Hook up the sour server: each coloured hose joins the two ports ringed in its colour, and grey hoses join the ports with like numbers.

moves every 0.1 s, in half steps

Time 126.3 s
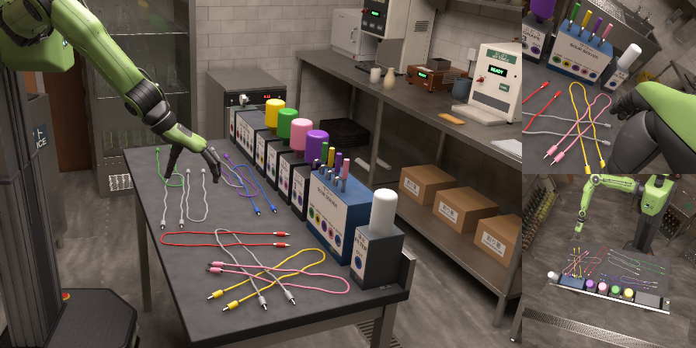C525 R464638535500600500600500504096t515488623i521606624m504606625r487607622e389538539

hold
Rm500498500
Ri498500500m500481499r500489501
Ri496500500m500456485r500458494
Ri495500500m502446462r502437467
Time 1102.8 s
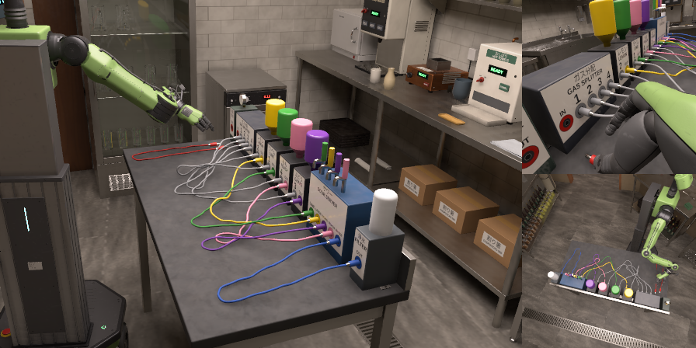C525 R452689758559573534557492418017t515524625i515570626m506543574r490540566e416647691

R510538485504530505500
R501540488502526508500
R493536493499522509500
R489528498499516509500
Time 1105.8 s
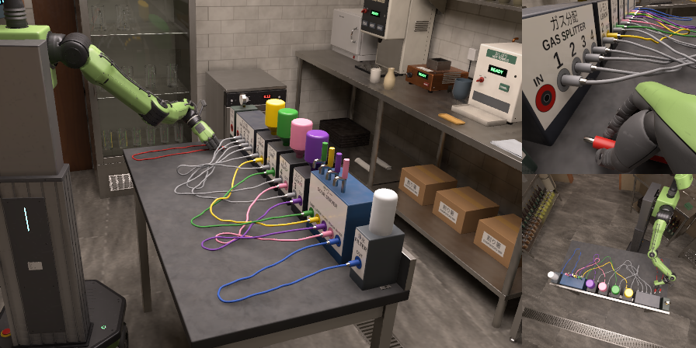C525 R463710759555580522536501407006t516532625i516562626m506543575r490540566e406655705

Rt499503500i500491499
Rt500505498i501492497m500500499r500500499
Rt501512496i502486495m500500497r500500497
Rt502520493i504480492
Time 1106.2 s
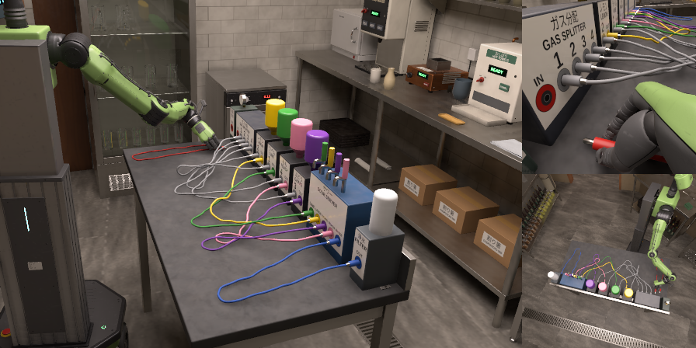C525 R463711759555580522536502407003t515533625i516559626m507544573r490540565e406655705

Rt501521492i503480492m500500497r500500497
Rt501520493m500500497r500500497
Rm500500497r500500497
R500504500500500500500m500500497r500500497
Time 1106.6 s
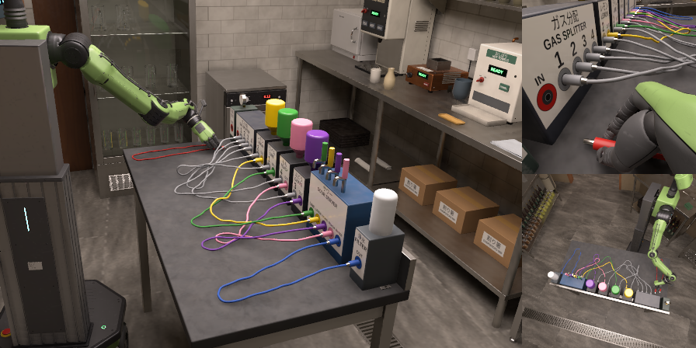C525 R463711759555580523536502407002t515534624i516558626m507544569r490540561e406655705

hold
R497490498499498497500m500500497r500501497
R492468497497498493500
R491440496498494489500t503517494i503483493m500500497r500501498
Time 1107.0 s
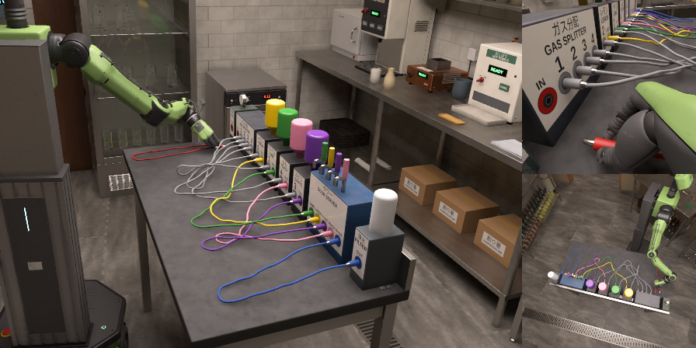C525 R462709759556580523537501407003t514534624i516558626m507544567r490541558e407654703

R487422494499488483500t502511496i502488496m500500497r500501498
R486416493499482480500t502511497i502489497
R486420496499478480500t502513496i502488496m500501498r500501499
R486434500499478483500t502515495i502485495
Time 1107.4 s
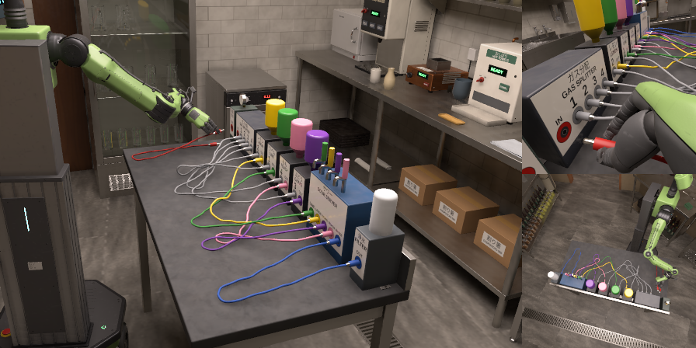C525 R460690758564571530548494413003t515533624i516559626m507544563r490542556e415648695

R483452503499480487500t503517495i503483494
R488470504500484493500t503519494i503482493
R494486501t502513496i502488496r500501500
Rt501510497i501491497
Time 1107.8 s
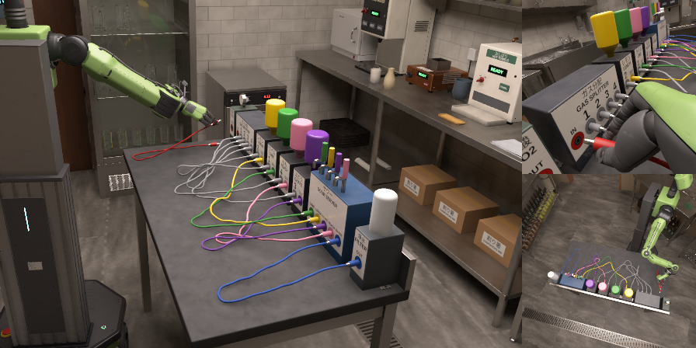C525 R457682759564567537557491418003t515533624i516558626m507545563r490543556e419643691

hold
hold
Ri502490497
R500500500500500500500
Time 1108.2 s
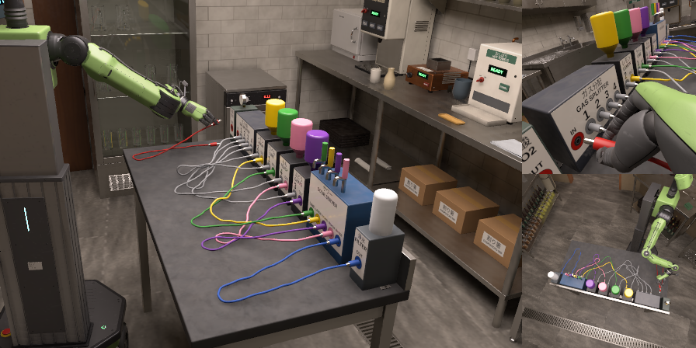C525 R457682759564567537557490418004t515533624i516559626m507545563r490544555e419643691

hold
hold
R500498500
R504500501497502501500
